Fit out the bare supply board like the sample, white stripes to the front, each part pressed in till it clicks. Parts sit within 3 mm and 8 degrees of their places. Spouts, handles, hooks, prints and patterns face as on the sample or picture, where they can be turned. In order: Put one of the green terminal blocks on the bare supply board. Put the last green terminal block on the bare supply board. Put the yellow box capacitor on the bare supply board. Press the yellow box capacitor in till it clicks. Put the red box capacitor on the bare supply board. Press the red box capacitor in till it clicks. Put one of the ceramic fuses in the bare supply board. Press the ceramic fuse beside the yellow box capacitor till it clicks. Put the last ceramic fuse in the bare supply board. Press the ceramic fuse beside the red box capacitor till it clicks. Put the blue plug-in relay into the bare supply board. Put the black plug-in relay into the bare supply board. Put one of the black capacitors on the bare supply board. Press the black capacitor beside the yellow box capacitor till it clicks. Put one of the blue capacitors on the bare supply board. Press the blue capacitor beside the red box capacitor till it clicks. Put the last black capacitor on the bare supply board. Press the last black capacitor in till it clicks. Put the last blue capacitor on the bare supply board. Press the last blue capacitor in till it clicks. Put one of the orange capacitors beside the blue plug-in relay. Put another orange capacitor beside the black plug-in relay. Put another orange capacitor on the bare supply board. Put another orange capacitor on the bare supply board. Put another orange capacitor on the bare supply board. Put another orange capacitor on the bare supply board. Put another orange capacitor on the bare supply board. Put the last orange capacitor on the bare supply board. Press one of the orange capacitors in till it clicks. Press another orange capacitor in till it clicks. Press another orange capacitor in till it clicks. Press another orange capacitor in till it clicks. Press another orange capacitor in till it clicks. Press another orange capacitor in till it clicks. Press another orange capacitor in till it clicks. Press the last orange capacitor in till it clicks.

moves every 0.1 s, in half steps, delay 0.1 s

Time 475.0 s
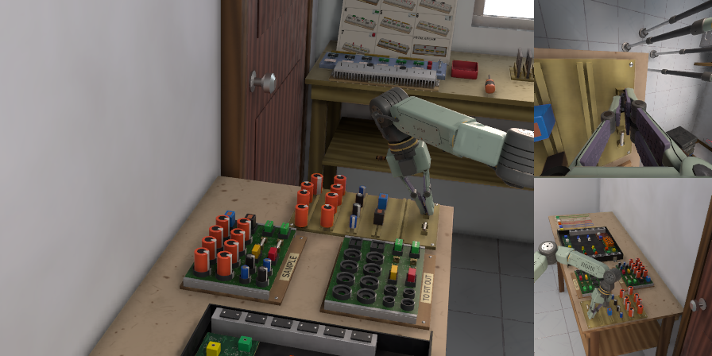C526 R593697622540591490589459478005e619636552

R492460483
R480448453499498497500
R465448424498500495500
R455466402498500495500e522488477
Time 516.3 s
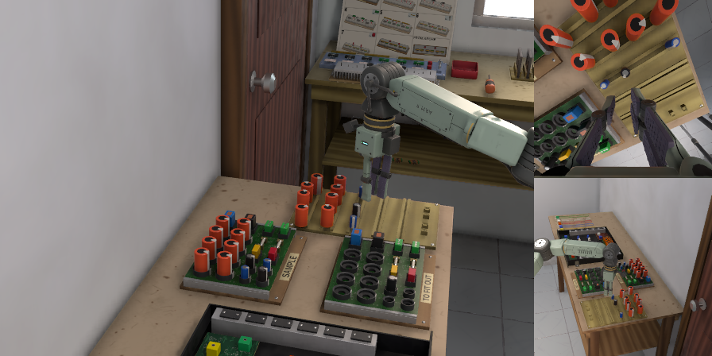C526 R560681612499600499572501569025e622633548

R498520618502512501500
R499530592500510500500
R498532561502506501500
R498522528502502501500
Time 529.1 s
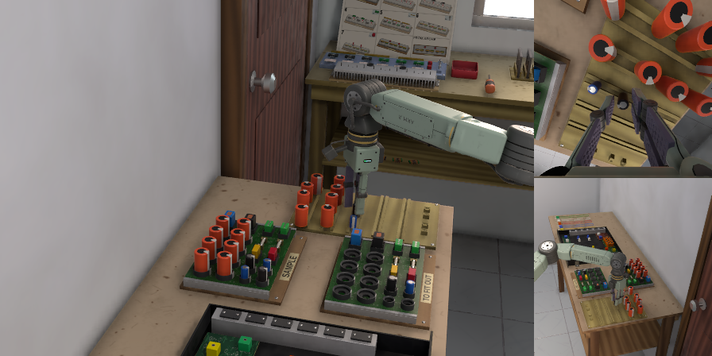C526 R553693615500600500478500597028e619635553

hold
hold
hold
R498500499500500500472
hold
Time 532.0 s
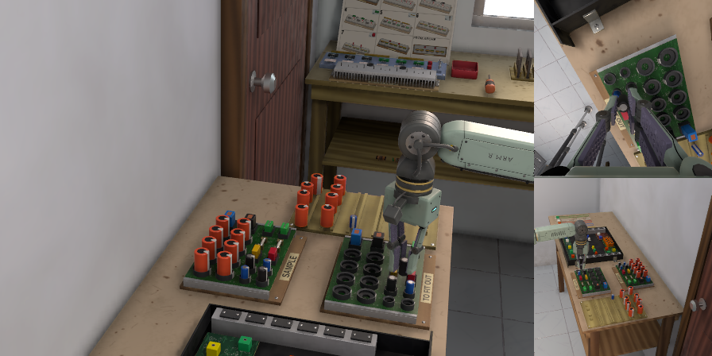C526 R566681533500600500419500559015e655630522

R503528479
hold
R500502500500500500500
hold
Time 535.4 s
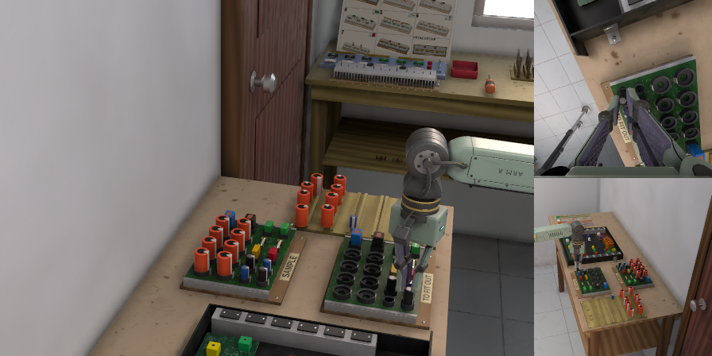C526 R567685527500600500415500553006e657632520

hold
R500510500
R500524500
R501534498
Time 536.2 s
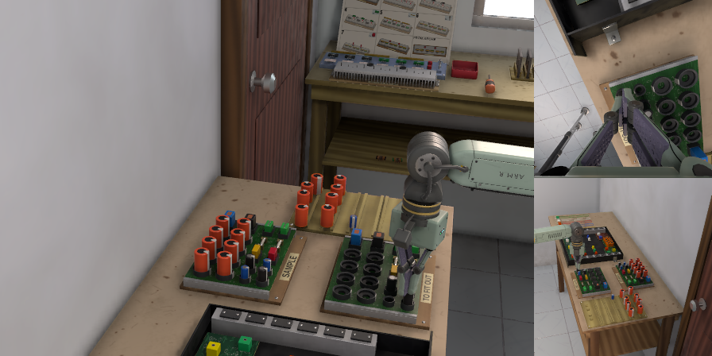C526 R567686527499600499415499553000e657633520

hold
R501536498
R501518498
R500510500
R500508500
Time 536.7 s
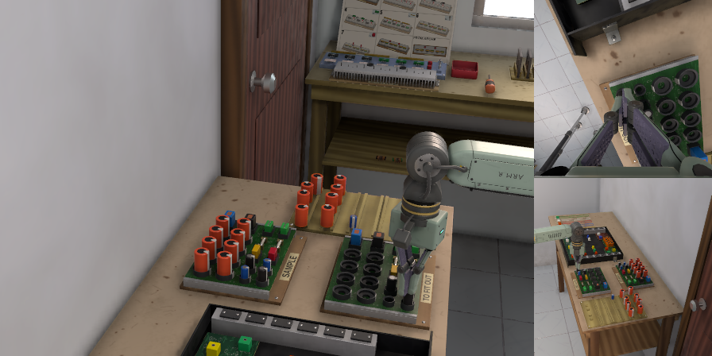C526 R567686527500600500415500553000e657633520

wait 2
R500494500
R500484500
R500484500
hold
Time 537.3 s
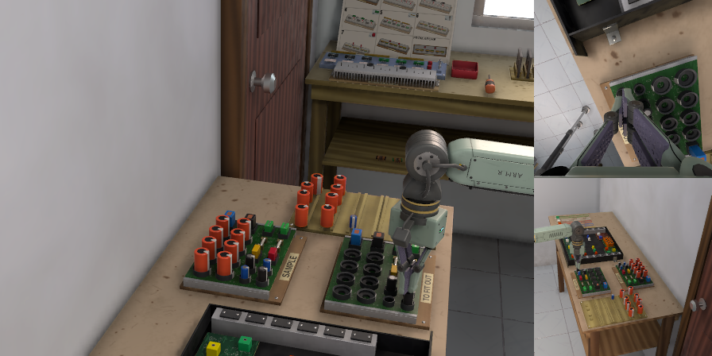C526 R567685527500600500415500553000e657632520

hold
hold
R498486508500502500525
R495474520
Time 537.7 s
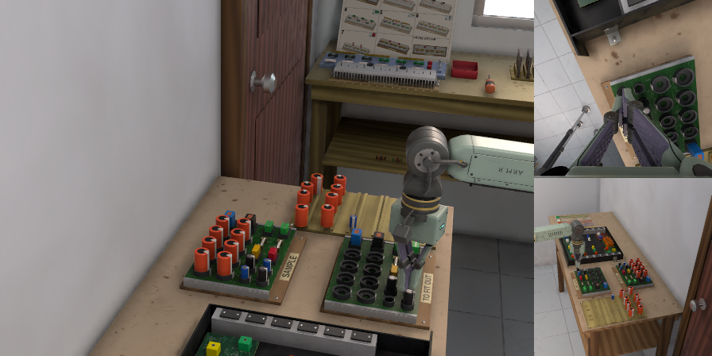C526 R567684527500600500415500553000e657631521

R488476550500504500500
R483490576498504499500
R478496600498506499500
R477498613500506500500
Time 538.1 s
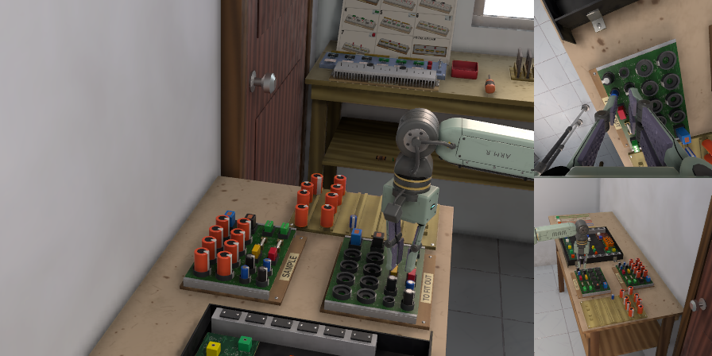C526 R564680539500600499417501556023e653628523

R476500614502506501500e454502527
R476502614502508501500
R475502612500508500500
R474500614500506500500
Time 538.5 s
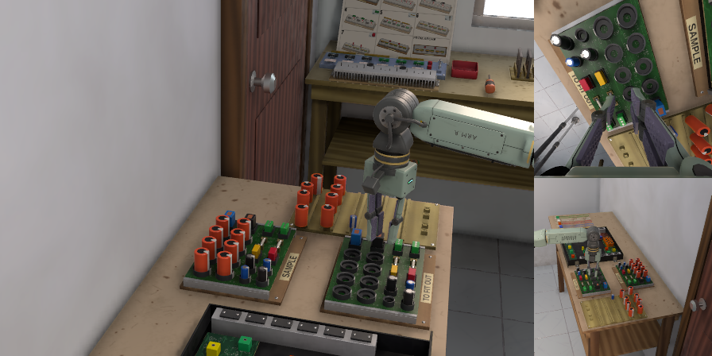C526 R559680564500600500420500560025e644628530

R476500614500506500500
R476502614502508501500
R476508608502508501500
R478516600500506500500
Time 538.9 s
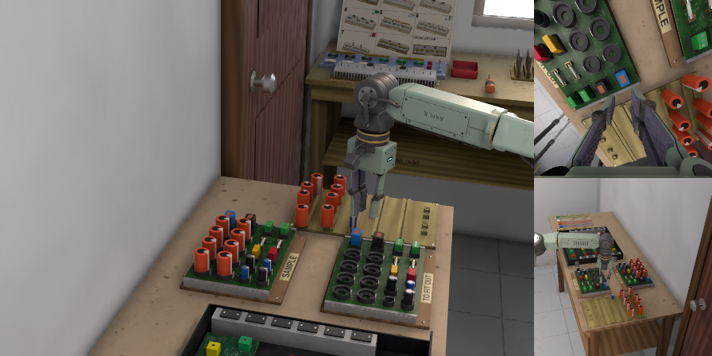C526 R553680589500600500424500565025e632627540

R483524574500504500500
R492524547
R495514520
R497504505
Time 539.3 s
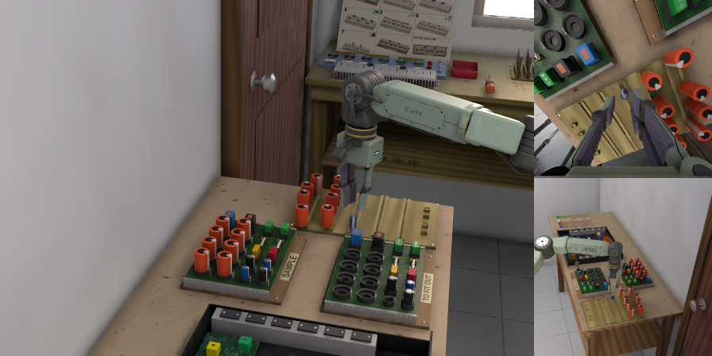C526 R551684603500600499425501566025e623628550

hold
hold
R502506501500502500500
R504514502
R502524501
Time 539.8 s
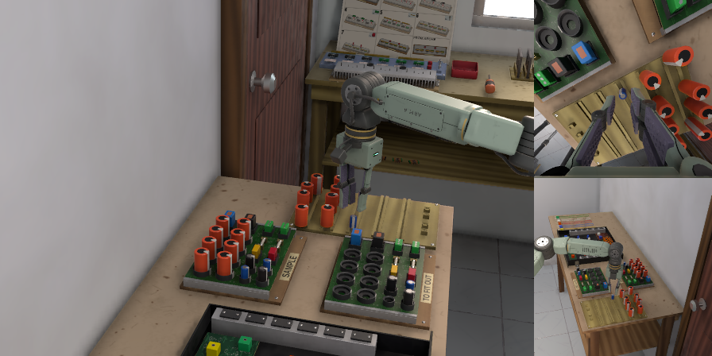C526 R551685603500600500426500567025e623629550

R500530500
R500532500
R500534500
R500526500
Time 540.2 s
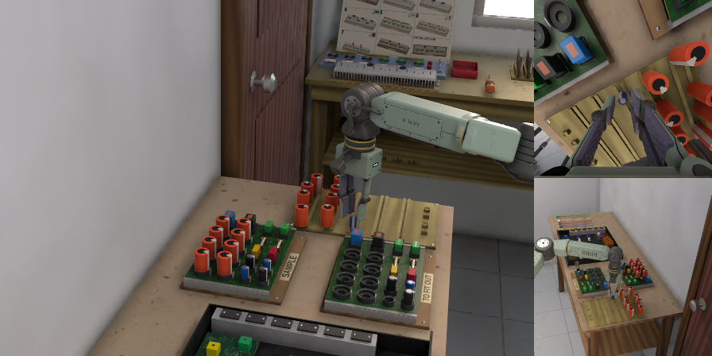C526 R551692604500600500426500567025e622631549

R500516500
R500506500
hold
hold
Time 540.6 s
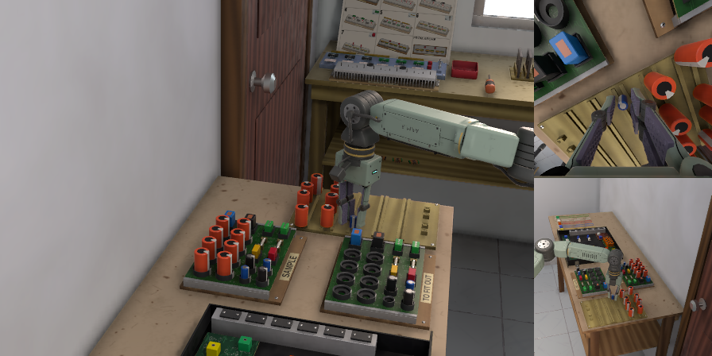C526 R551695603500600500426500567025e622633549

R500500500500500500475
hold
hold
hold
hold
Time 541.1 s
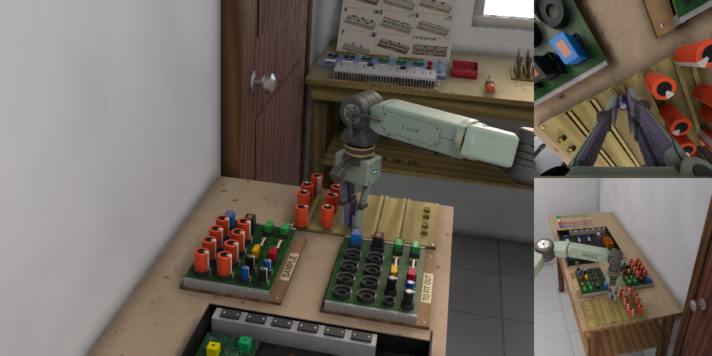C526 R551695603500600500426500567013e622633548

hold
hold
hold
R502490496500498500500
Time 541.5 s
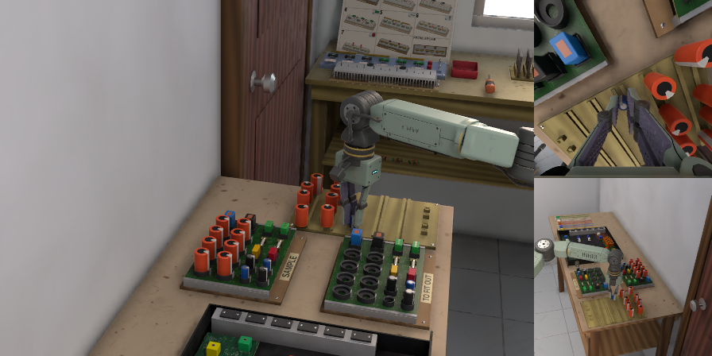C526 R551695603500600500426500567012e622633548

R502472490500494500500
R504450469500484500500
R505432436500466500500
R511440406500450500500
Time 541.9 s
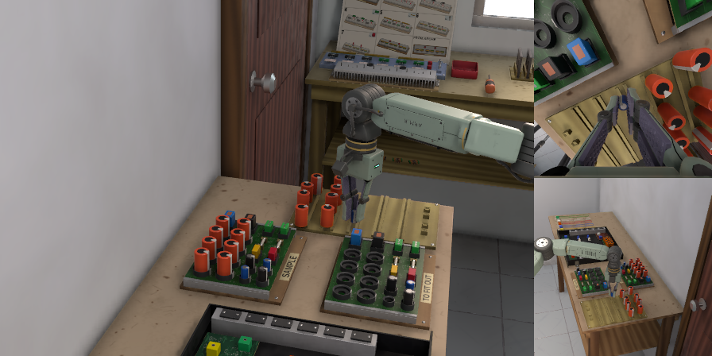C526 R551689601500600500422500563012e624630547

R511468390500442500500
R512488380501436498500
R512498380501436498500
R513500376500434500500
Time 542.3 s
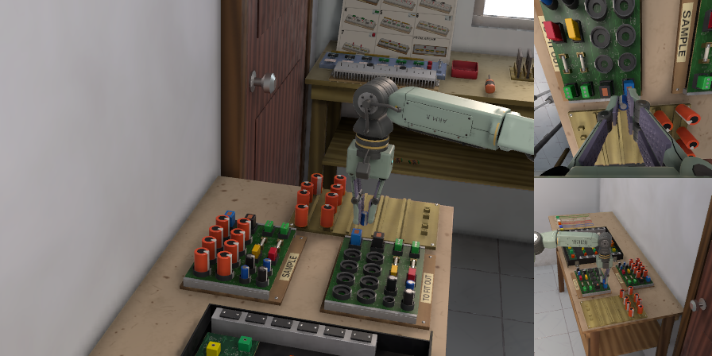C526 R553681578500600500403500526012e635625539

R515500377498434499500e545500464
R513500381498436499500e536518464
R512502380498436499500e530524468
R513504387500440500500e527516475
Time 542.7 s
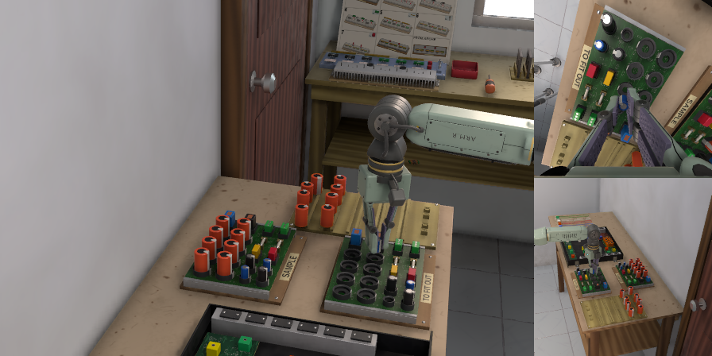C526 R556680552500600500403500477012e644626530

R511504404500448500500e521506483
R508512431498462499500e511506490
R503526464498480499500
R500526485498492499500
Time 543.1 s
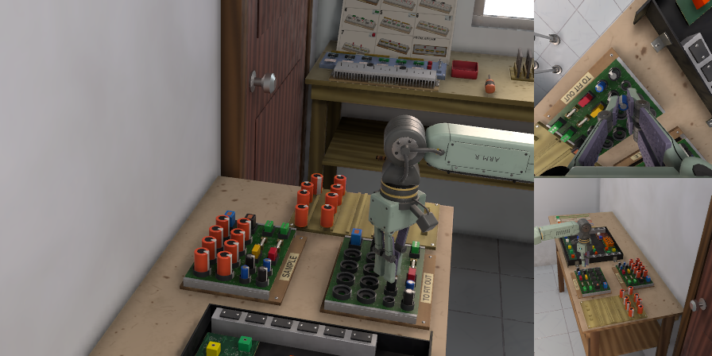C526 R559682531500600501419501441012e648628526

R500512496
R500502500499500502500
hold
hold
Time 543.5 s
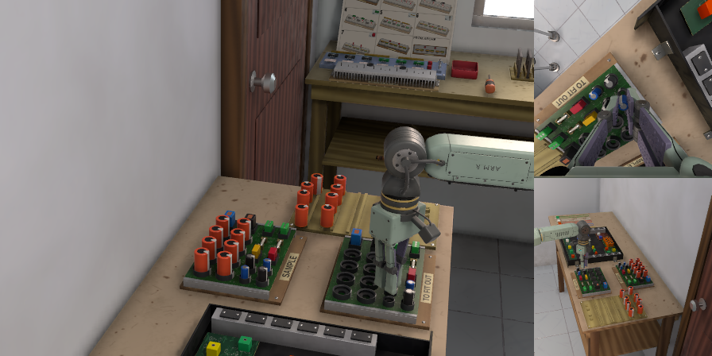C526 R559685529500600500421500438012e649630525

R502512501
R502526501500498500500
R502530501
R500526500
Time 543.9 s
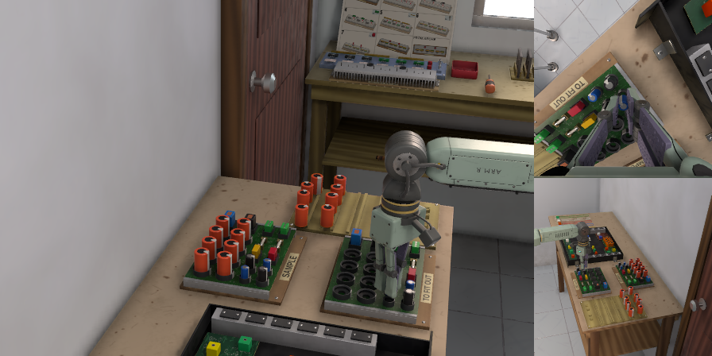C526 R559688529500600500422500438012e649631525

R500526500
R500534500
R500524500
R500516500
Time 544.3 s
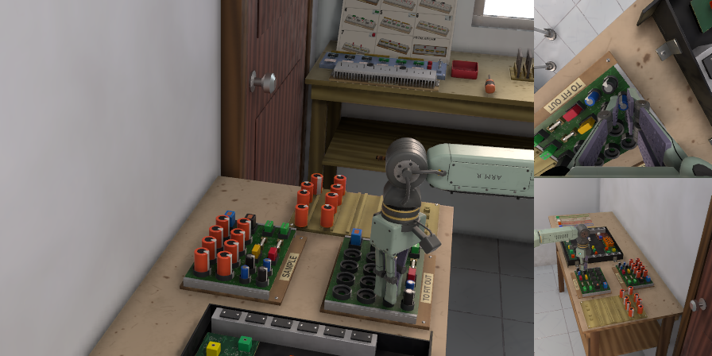C526 R559690529499600499422499438012e650632524

R500514500
hold
hold
R500514500501500498510
R500514500501500498508
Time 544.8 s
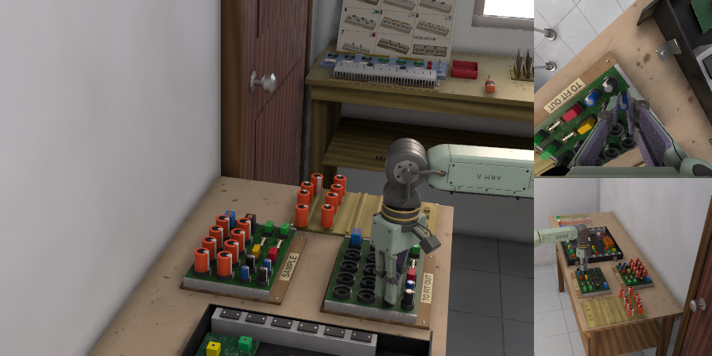C526 R559690529499600500422499438012e650632524

hold
hold
hold
hold
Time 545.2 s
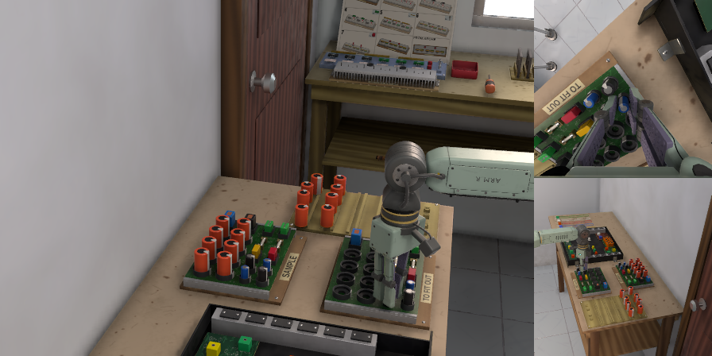C526 R559692529500600500422500438020e649632524

R497496501
R497484501
R500472500
R502468501
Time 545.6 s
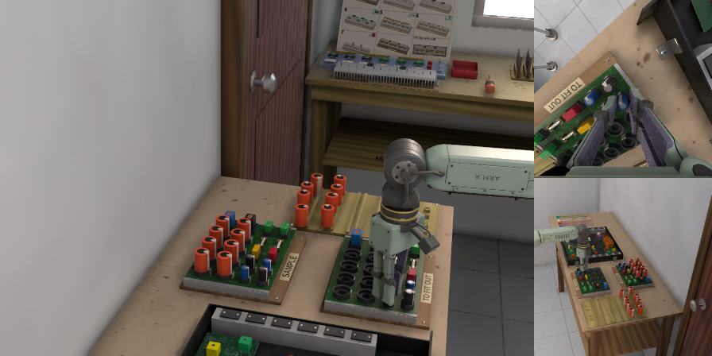C526 R559690529500600500422500438020e649632524

R500478500
R500492500
R500498500
hold
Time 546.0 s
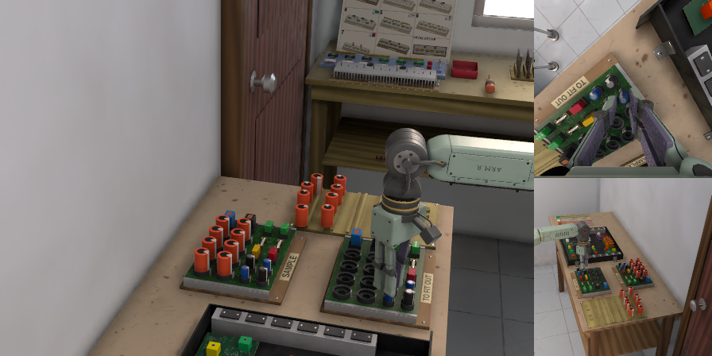C526 R559686529500600500422500438020e649630525

hold
R500500500500500500480
hold
hold
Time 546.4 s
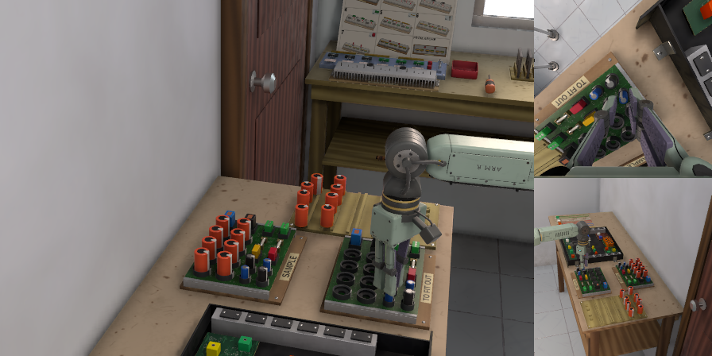C526 R559686529500600500422500438017e649630525

hold
hold
hold
R500510500
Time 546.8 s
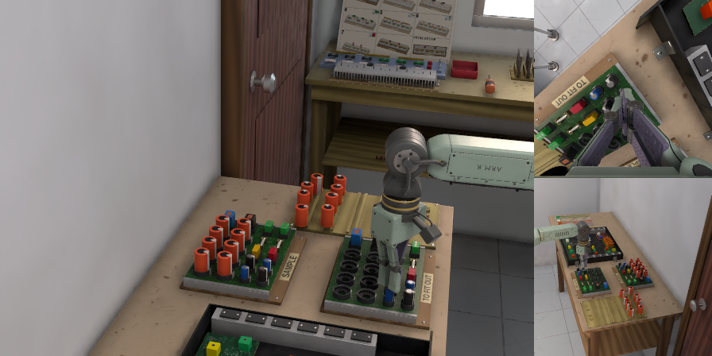C526 R559686529500600500422500438000e649630525

R498524499
R497534497
R499546497
R499552497
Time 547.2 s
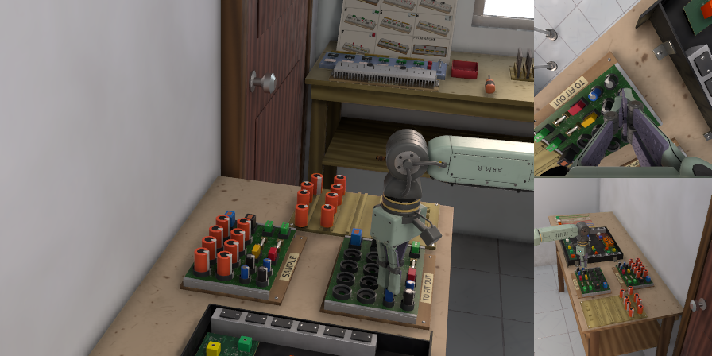C526 R559687529499600500422499438000e649630525

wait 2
R499546497
R499536497
R499518497
R498510499
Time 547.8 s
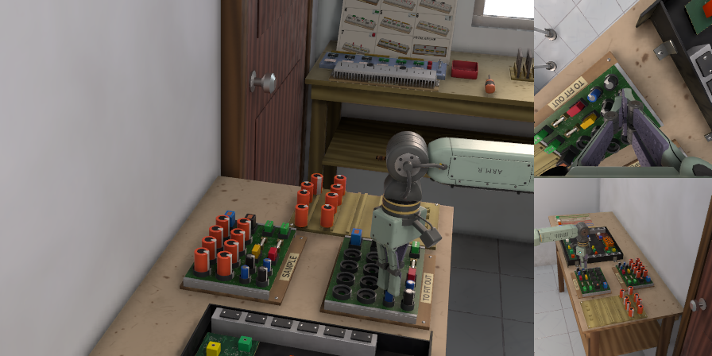C526 R559687529499600499422499438000e649631525

R498508499
hold
hold
R499494497
R499484497
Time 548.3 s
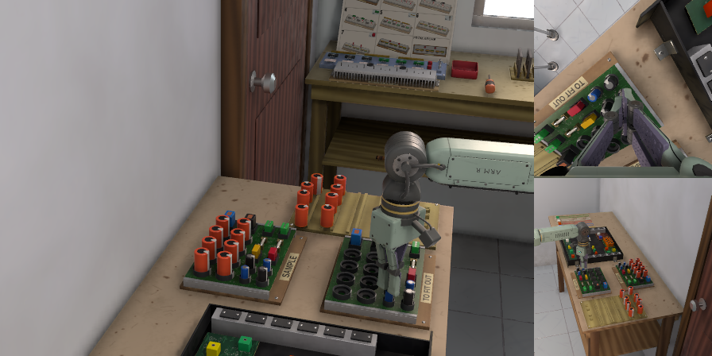C526 R559687529500600500422500438000e649630525

R498484499
R499492502
hold
hold
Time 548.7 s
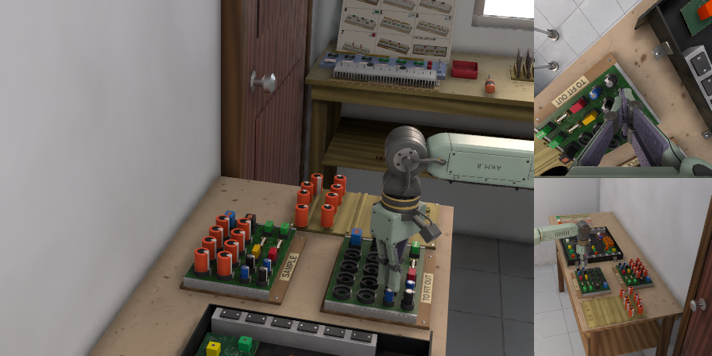C526 R559685529500600500422500438000e649629525

R496484509500500500538
R489470524500502500500
R475474554500504500500
R462488582500506500500
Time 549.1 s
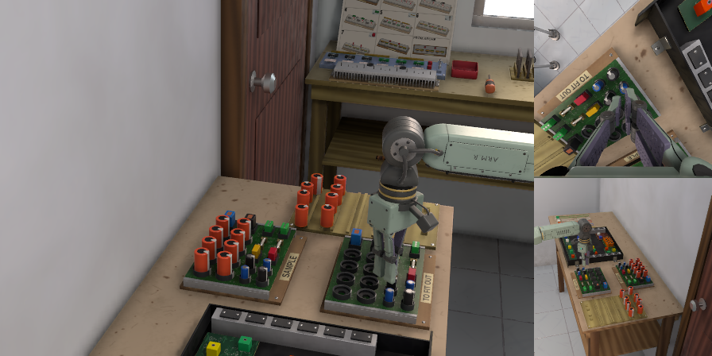C526 R557681532500600500421500438010e648628527

R451498601500506500500
R448502608500506500500
R448506608500508500500
R448508613500508500500
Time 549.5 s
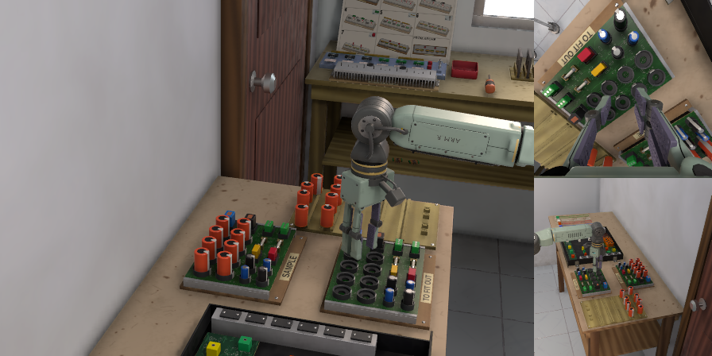C526 R547680554500600500418500442038e637627535

R447508614500508500500
R446508612500508500500
R447508610499508502500
R447508610501508503500
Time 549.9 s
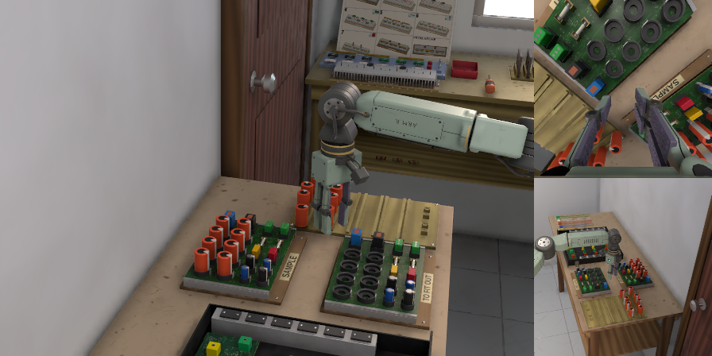C526 R535682578501600500415501447038e622629551

R448506608501508503500
R453506597500506500500
R466504574500504500500
R477502549499504502500
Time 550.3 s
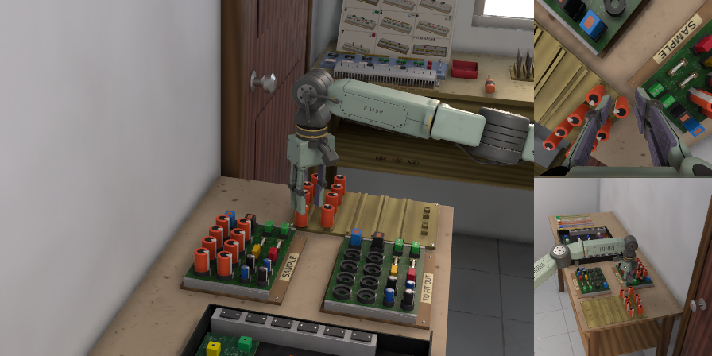C526 R525683601501600500412501452038e610633572

R488500521
hold
R500500500
R500500500
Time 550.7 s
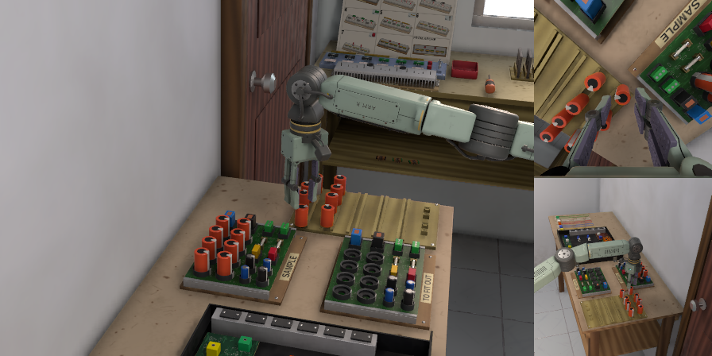C526 R522683605500600500412500453038e608634579

hold
R500508500
R500516500
R500526500
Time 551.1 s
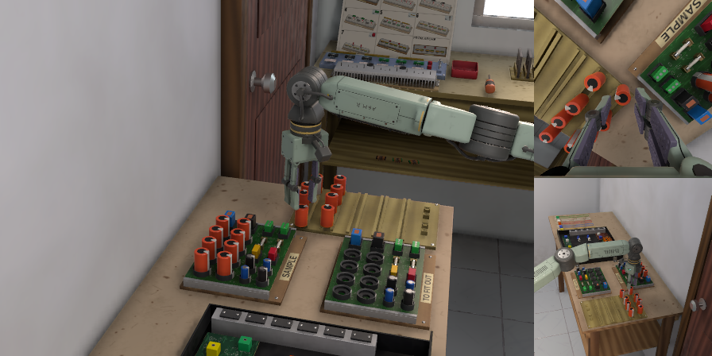C526 R523684605500600500412500453038e608634579

R500532500
R500528500
R500520500
R500510500
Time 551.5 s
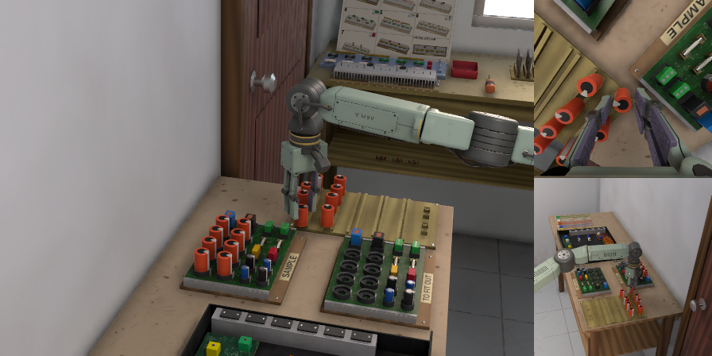C526 R522690605500600500412500453038e608637577

hold
hold
R502500501500500500462
hold
R500500500
